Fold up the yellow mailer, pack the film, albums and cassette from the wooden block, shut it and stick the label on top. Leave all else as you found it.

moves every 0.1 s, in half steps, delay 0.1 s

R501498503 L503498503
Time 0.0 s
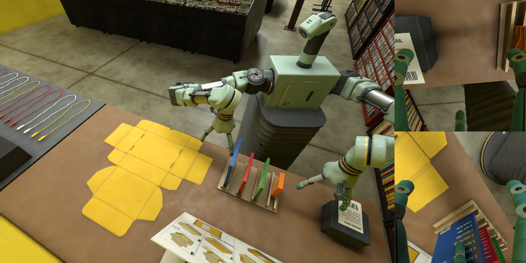C550 R527658371500600500600500497142t500418647i571541647m429541647e481629414 L615658315500600500400500503142t500582647i571459647m429459647e679602345

L511474498500478500500
L527436491500444500500
L542400483500412500500
L549386484500398500500
L550384484500396500500
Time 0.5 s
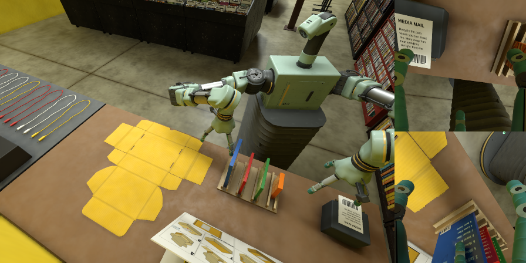C550 R526658371500600500600500497142t500418647i571541647m429541647e480629415 L619647313500600500405500469142t500582647i571459647m429459647e681597347

L549384484500396500500
L537408486500418500500
L522446493500452500500
hold
hold
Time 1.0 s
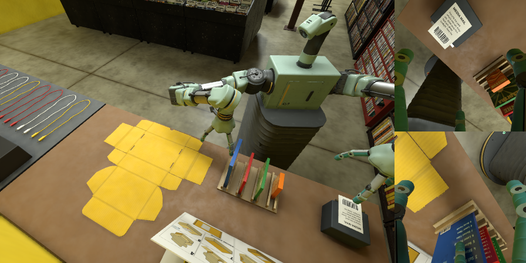C550 R526658371500600500600500497142t500418647i571541647m429541647e480629415 L627628309499600500440500420142t500582647i571459647m429459647e682585352

R504496501
L503498503
hold
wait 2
L505496504
hold
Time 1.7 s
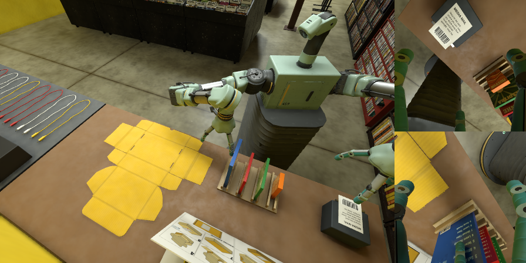C550 R527658371500600500600500497142t500418647i571541647m429541647e480629414 L627628309500600500440500420142t500582647i571459647m429459647e682585352

hold
hold
L502498505
B499497499
B498491496
B496484493
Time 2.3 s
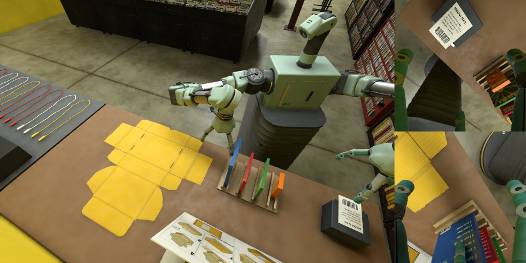C550 R526658371500600500600500497142t500418647i571541647m429541647e480629415 L627628310500600500440500420142t500582647i571459647m429459647e682585352

B494476489
B491469486
B489462483
B488457481
B487451478
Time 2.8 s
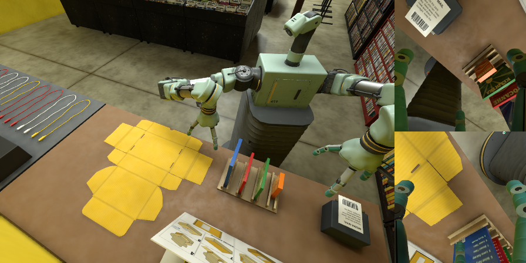C550 R508658380500600500600500492142t500418647i571541647m429541647e466629425 L606628315500600500436500423142t500582647i571459647m429459647e666585354

B485446476
B483442474
B482438472
B482435470
B481433470
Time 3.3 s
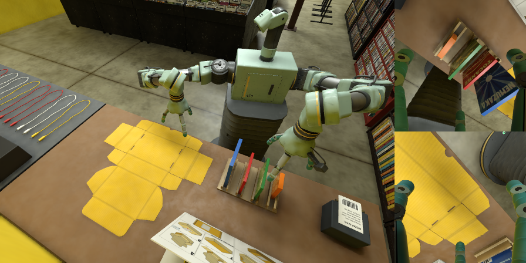C550 R475658400500600500599500483142t500418647i571541647m429541647e438629448 L566628326500600500430500429142t500582647i571459647m429459647e630585360

B480432469
B480431469
B481432469
B481433470
B481434470
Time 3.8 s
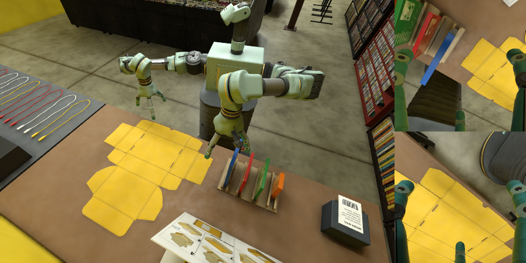C550 R437658429500600500596500472142t500418647i571541647m429541647e406629479 L520628345500600500422500437142t500582647i571459647m429459647e588585371

L506498500 B482437472
B483441473
B484445475
B486449477
B488455480
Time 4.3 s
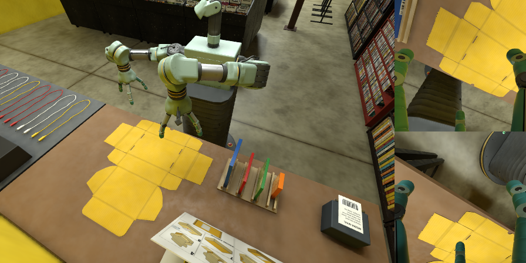C550 R406658457500600500593500463142t500418647i571541647m429541647e379629511 L481628366500600500417500445142t500582647i571459647m429459647e550585386

B490461483
B491468485
B493474488
B495482492
B497489495
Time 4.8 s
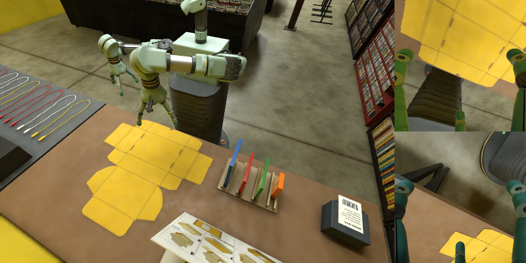C550 R390658475500600500591500458142t500418647i571541647m429541647e365629531 L460628379500600500414500449142t500582647i571459647m429459647e528585396

hold
hold
hold
hold
hold
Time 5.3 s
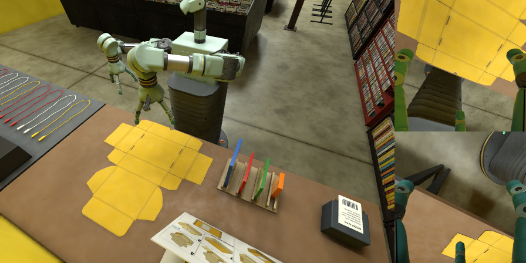C550 R389658476500600500591500458142t500418647i571541647m429541647e363629534 L458628380500600501413500450142t500582647i571459647m429459647e525585398

hold
hold
hold
hold
hold
